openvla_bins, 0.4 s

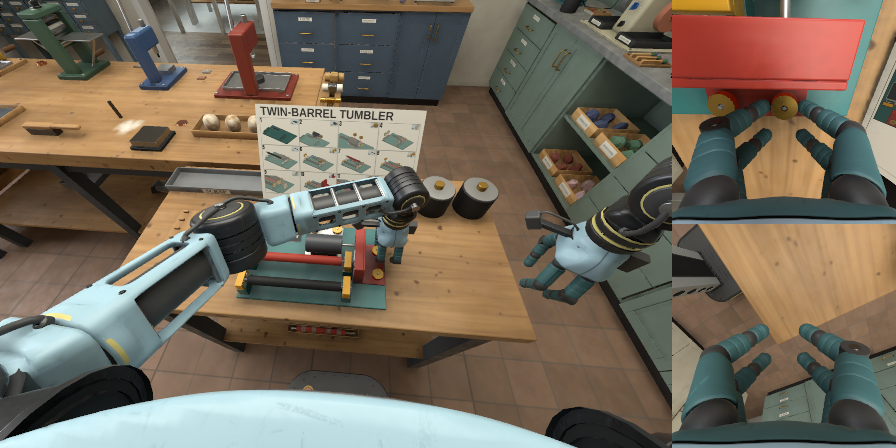R 361 93 430, 0 58 82, 53 -69 49, 30, tips 18 -23 131, 19 23 131, -19 23 131, -19 -23 131. L 126 68 622, 0 58 81, 7 -81 58, 28, tips 19 22 131, 19 -22 131, -19 -22 131, -19 22 131. Base. Camera 581, 0 -58 -81

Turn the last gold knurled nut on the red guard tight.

128 128 128 128 128 128 68 128 128 128 128 128 128 128 128 128 128 128 128 122 122 132 128 128 128 62 128 128 128 128 128 128 128 128 128 128 128 128 128 128 128
